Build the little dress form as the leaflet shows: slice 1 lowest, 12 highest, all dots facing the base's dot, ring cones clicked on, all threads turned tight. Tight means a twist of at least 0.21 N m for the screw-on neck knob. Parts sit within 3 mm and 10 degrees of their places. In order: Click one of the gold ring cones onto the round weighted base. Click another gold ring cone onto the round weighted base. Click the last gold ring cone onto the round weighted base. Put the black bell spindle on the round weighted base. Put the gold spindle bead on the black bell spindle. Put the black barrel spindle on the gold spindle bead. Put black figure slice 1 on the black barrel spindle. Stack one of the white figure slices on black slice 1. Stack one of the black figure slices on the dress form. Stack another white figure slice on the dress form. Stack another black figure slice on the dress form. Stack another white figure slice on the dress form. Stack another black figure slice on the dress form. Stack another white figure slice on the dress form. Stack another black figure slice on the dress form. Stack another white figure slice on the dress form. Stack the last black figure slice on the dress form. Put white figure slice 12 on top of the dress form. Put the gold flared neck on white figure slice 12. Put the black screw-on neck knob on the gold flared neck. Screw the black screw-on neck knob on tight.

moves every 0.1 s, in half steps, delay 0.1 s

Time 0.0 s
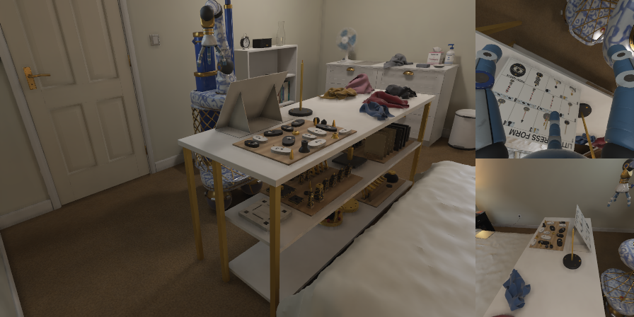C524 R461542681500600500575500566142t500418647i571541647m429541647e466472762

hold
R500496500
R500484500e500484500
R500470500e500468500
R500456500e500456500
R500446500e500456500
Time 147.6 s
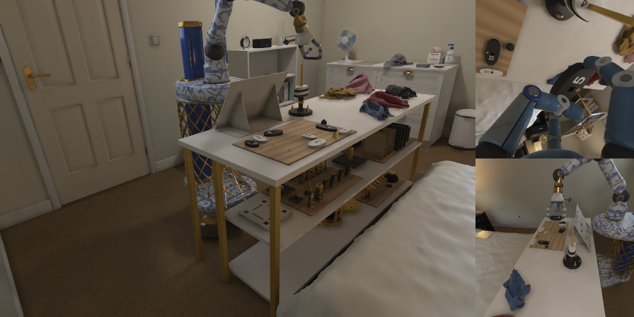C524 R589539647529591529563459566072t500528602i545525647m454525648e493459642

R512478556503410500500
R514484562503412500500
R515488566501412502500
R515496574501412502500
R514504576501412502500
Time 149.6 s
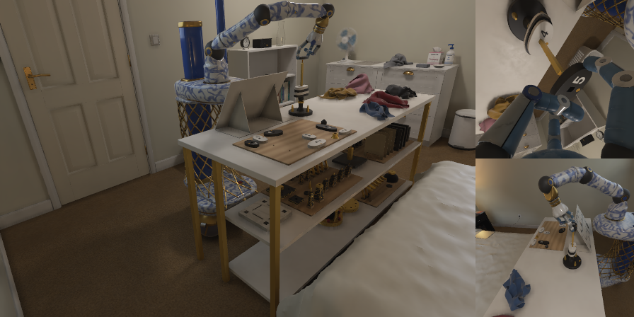C524 R593543682470590530437457565072t500528602i545525647m454525648e531486650

R498510501
R500510500
R500512500
R499512498
R499512498
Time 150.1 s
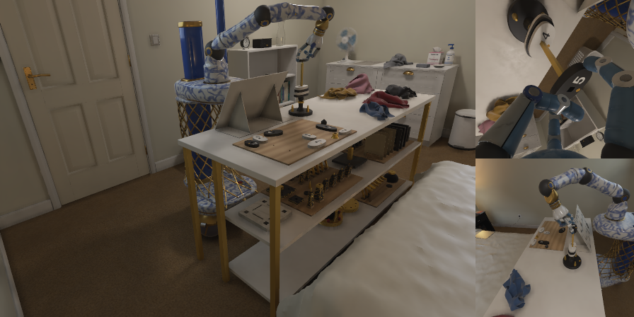C524 R593546682470590530437457565072t500528602i545525647m454525648e531486649

R500510500
R500510500
R500510500
R500512500
R500508500
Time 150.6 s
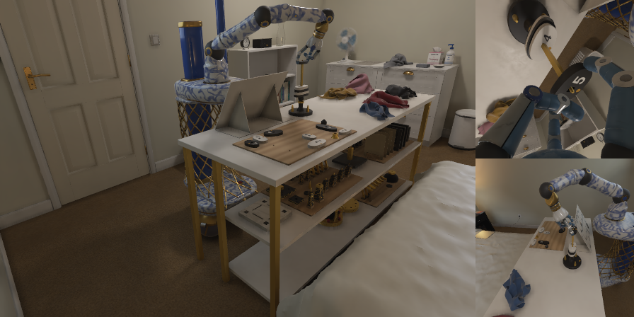C524 R593549682470590530437457565072t500528602i545525648m454525648e531487648

R500504500
hold
hold
R500500500
R500510500
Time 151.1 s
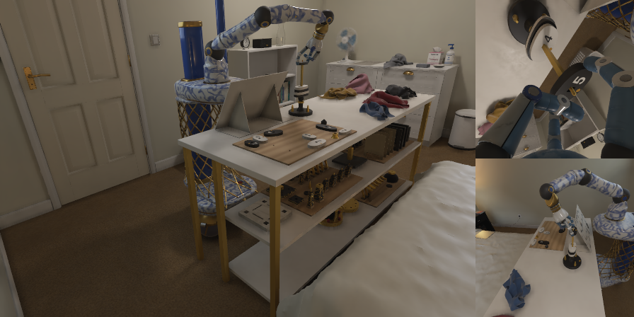C524 R593550682470590530437457565072t500528602i545525648m454525648e532488648

R499524498
R499544498
R500560500
R500578500e508534484
R500588500i493497499m508498499e510542483
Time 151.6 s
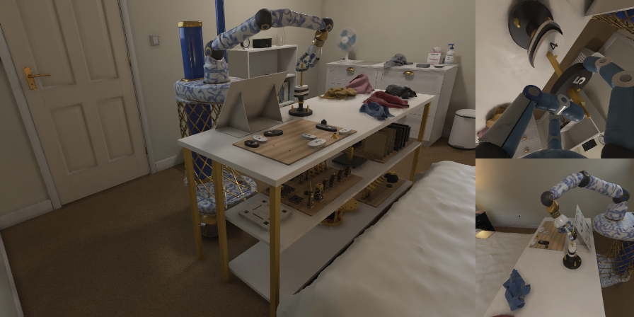C524 R593560682470590530438457565072t500528602i545526648m454525648e532491647

R500584500i492496499m510498499
R500572500i491496499m512498499
R500552500i488496499m514497499
R500534500i485497499m516497499
R499516498i484498499
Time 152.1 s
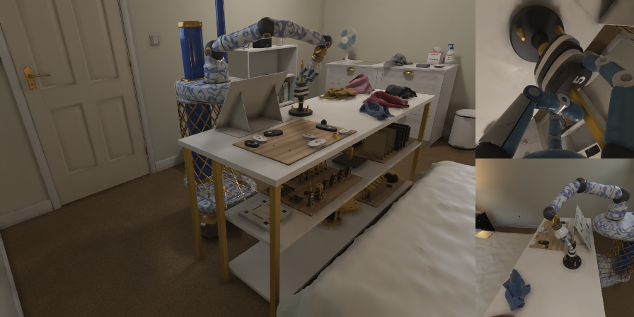C524 R593579682470590531438457565072t500528602i546524647m455525647e535500644

hold
hold
hold
Ri508504500m492504500
Ri512507499m488507499
